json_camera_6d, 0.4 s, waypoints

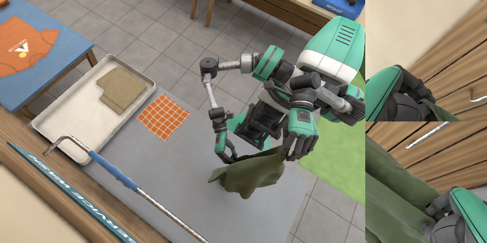R 238 167 924, 72 68 12, -61 71 -36, 0, tips 15 49 120, 19 60 126, 3 57 125, -13 52 122, -28 54 109. L 293 95 604, -18 90 41, 19 -37 91, 0, tips 13 -48 121, 22 -54 125, 2 -55 125, -12 -48 122, -27 -50 109. Base. Camera 1234, 6 -41 -91
{"right": {"position": [0.238, 0.167, 0.924], "rotation": [0.326, -0.187, -0.927, -0.609, 0.708, -0.357], "gripper": 0.000, "thumb": [0.015, 0.049, 0.120], "index": [0.019, 0.060, 0.126], "middle": [0.003, 0.057, 0.125], "ring": [-0.013, 0.052, 0.122], "little": [-0.028, 0.054, 0.109]}, "left": {"position": [0.293, 0.095, 0.604], "rotation": [-0.965, -0.240, 0.107, 0.194, -0.374, 0.907], "gripper": 0.000, "thumb": [0.013, -0.048, 0.121], "index": [0.022, -0.054, 0.125], "middle": [0.002, -0.055, 0.125], "ring": [-0.012, -0.048, 0.122], "little": [-0.027, -0.050, 0.109]}, "base": [0.000, 0.000, 0.000]}

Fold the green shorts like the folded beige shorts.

{"right": {"position": [0.238, 0.167, 0.924], "rotation": [0.326, -0.187, -0.927, -0.609, 0.708, -0.357], "gripper": 0.000, "thumb": [0.020, 0.075, 0.104], "index": [0.020, 0.035, 0.115], "middle": [0.004, 0.047, 0.120], "ring": [-0.013, 0.052, 0.122], "little": [-0.028, 0.054, 0.109]}, "left": {"position": [0.294, 0.094, 0.604], "rotation": [-0.965, -0.239, 0.107, 0.193, -0.374, 0.907], "gripper": 0.000, "thumb": [0.020, -0.076, 0.103], "index": [0.019, -0.032, 0.115], "middle": [0.004, -0.043, 0.119], "ring": [-0.012, -0.048, 0.121], "little": [-0.027, -0.050, 0.109]}, "base": [0.000, 0.000, 0.000]}
